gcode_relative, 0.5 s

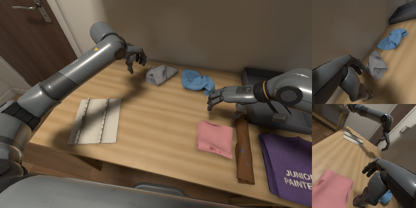R 439 -198 124, 2 2 -100, 36 93 3, 72, tips 17 2 124, 28 91 125, 6 92 125, -17 91 121. L 632 172 131, 2 -2 -100, -87 50 -3, 56, tips 17 -10 124, 27 -82 124, 6 -83 124, -16 -83 121. Base. Head 8 55. Camera 121 10 580, 57 8 -82, 14 -99 0

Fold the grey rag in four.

T1 G91 G1 X20.0 Y2.3 Z15.2 A0.3 B0.2 C-3.0 S72.2
T2 G91 G1 X0.0 Y0.0 Z0.0 A0.0 B0.0 C0.0 S56.0
